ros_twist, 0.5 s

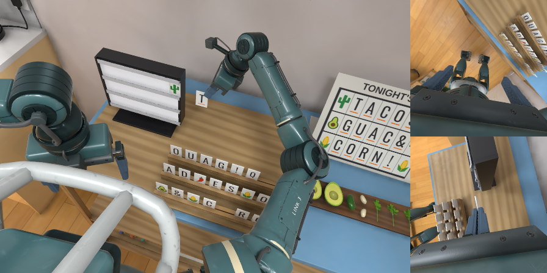R 583 -314 260, 22 39 -89, 85 -52 -2, 1. L 289 -7 379, 0 0 -100, 0 -100 0, 110. Base. Camera 15 -125 832, 57 -19 -80, -24 -97 7

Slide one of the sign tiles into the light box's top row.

right_twist: {linear: {x: 0.037, y: 0.032, z: 0.004}, angular: {x: 0.00, y: 0.00, z: 0.00}}
right_gripper: {position: 0.000}
left_twist: {linear: {x: 0.000, y: 0.000, z: 0.000}, angular: {x: 0.00, y: 0.00, z: 0.00}}
left_gripper: {position: 0.110}
cmd_vel: {linear: {x: 0.000, y: 0.000}, angular: {z: 0.000}}
